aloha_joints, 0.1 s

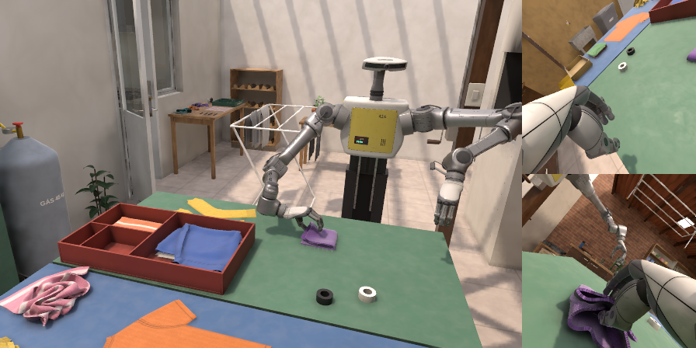R joints 27 38 -18 80 119 -77 -81, 589 -180 845, -1 65 -76, -2 76 65, 30, tips 15 28 134, 24 74 136, 7 74 136, -11 74 131. L joints 84 79 -103 124 51 -43 69, 606 284 983, -9 2 -100, -96 25 9, 34, tips 14 -26 134, 25 -76 135, 7 -76 135, -12 -77 132. Torso joints 752. Base. Camera 1990 -1 1595, -90 -27 -34, -30 95 2
[1.467, 1.378, -1.801, 2.171, 0.887, -0.757, 1.197, 0.33, 0.014, -0.026, 0.134, 0.025, -0.076, 0.135, 0.007, -0.076, 0.135, -0.012, -0.077, 0.132, 0.470, 0.658, -0.317, 1.394, 2.071, -1.347, -1.414, 0.29, 0.015, 0.028, 0.134, 0.024, 0.074, 0.136, 0.007, 0.074, 0.136, -0.011, 0.074, 0.131, 0.752, 0.000, 0.000, 0.000]

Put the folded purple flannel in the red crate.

[1.467, 1.378, -1.801, 2.171, 0.887, -0.757, 1.197, 0.33, 0.015, -0.026, 0.134, 0.025, -0.076, 0.135, 0.007, -0.076, 0.135, -0.012, -0.076, 0.132, 0.469, 0.663, -0.311, 1.386, 2.076, -1.358, -1.419, 0.29, 0.015, 0.028, 0.134, 0.024, 0.074, 0.135, 0.007, 0.074, 0.135, -0.011, 0.074, 0.131, 0.752, 0.000, 0.000, 0.000]
